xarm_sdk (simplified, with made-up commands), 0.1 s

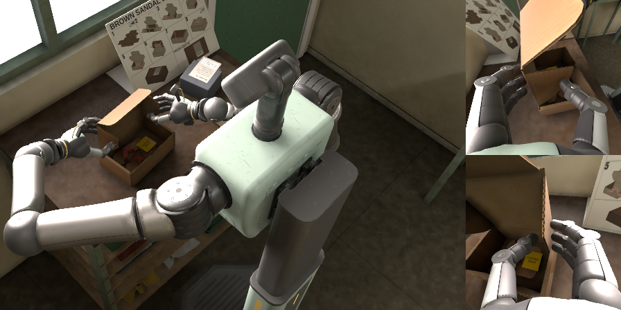R 546 -81 978, 81 41 -42, 41 -91 -10, 21, tips 0 -18 145, 23 20 146, 0 21 146, -23 21 147. L 557 109 1006, -1 -90 -43, -98 10 -19, 55, tips 0 37 145, 23 -36 146, 0 -35 146, -23 -36 147. Base. Camera -338 644 2348, 35 -47 -81, -73 -68 8
right.set_servo_cartesian([545.6, -81.0, 978.5, -166.3, -64.5, 11.7])
right.set_gripper_position(140)
right.move_thumb(0.0, -17.7, 144.9)
right.move_index(23.0, 19.6, 146.2)
right.move_middle(0.0, 20.7, 145.9)
right.move_ring(-23.0, 20.9, 146.5)
left.set_servo_cartesian([556.7, 109.4, 1006.0, -156.2, -61.7, -117.0])
left.set_gripper_position(369)
left.move_thumb(0.0, 37.1, 144.7)
left.move_index(23.0, -35.8, 146.4)
left.move_middle(0.0, -35.4, 146.5)
left.move_ring(-23.0, -35.5, 146.6)
base.move(0.0, 0.0, 0.0)

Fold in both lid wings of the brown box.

right.set_servo_cartesian([539.7, -80.2, 968.1, -166.3, -64.5, 18.9])
right.set_gripper_position(192)
right.move_thumb(0.0, -21.6, 144.9)
right.move_index(23.0, 25.0, 145.7)
right.move_middle(0.0, 23.6, 146.4)
right.move_ring(-23.0, 22.2, 146.4)
left.set_servo_cartesian([556.6, 109.2, 1006.1, -156.1, -61.7, -117.0])
left.set_gripper_position(367)
left.move_thumb(0.0, 36.8, 144.5)
left.move_index(23.0, -35.2, 146.3)
left.move_middle(0.0, -35.8, 146.5)
left.move_ring(-23.0, -35.9, 146.6)
